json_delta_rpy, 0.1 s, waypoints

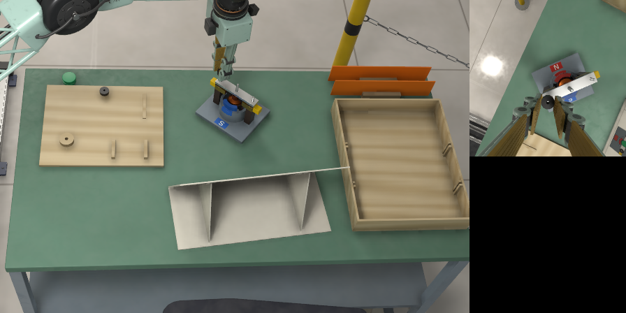R 1065 49 165, 0 0 -100, -17 -99 0, 27. Base. Camera 249 -1007 1740, 37 42 -83, 84 -53 10

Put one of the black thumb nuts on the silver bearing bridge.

{"arm": {"position": {"x": 0.1, "y": -1.0, "z": -11.1}, "rotation": {"roll": 0.0, "pitch": 0.0, "yaw": -0.1}, "grip": 0.08}, "base": {"forward": -0.1, "left": -0.1, "turn_left": 0.0}}
